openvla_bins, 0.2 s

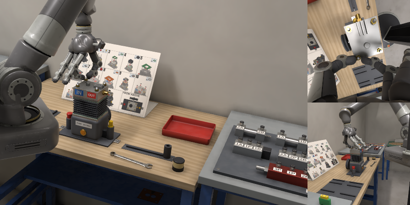R -266 -94 1689, 0 97 25, -63 19 -75, 12, tips 0 -19 158, 30 124 157, 0 17 160, -30 123 159. Base. Camera 1596, 9 -92 -39

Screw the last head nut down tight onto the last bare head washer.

129 128 127 127 125 128 21 128 128 128 128 128 128 128 128 128 128 128 128 128 128 128
